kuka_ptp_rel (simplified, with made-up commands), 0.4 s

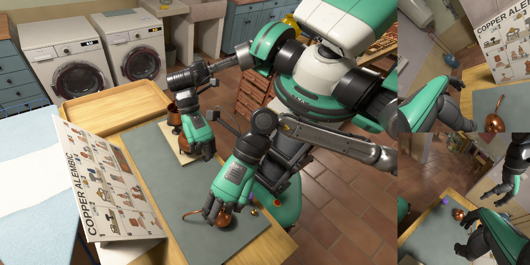R joints 71 36 -40 98 86 -90 -31, 529 -93 191, 0 -1 -100, 17 99 -1, 40, tips 15 19 124, 24 74 125, 6 74 126, -10 40 66, -22 40 59. L joints 117 28 -94 91 66 -85 80, 621 69 227, -1 0 -100, -96 -29 1, 81, tips 15 1 124, 24 -94 125, 7 -94 126, -10 -40 66, -21 -39 59. Torso joints 157. Camera 818 180 694, -48 -49 -73, -75 66 5

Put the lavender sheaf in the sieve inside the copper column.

R: PTP_REL {A1 -0.95, A2 -8.15, A3 -6.56, A4 3.31, A5 -8.19, A6 4.41, A7 9.06}
R: GRIP(40.6)
L: PTP_REL {A1 -1.17, A2 1.65, A3 -0.51, A4 -1.27, A5 -1.24, A6 0.53, A7 -0.20}
L: GRIP(80.1)
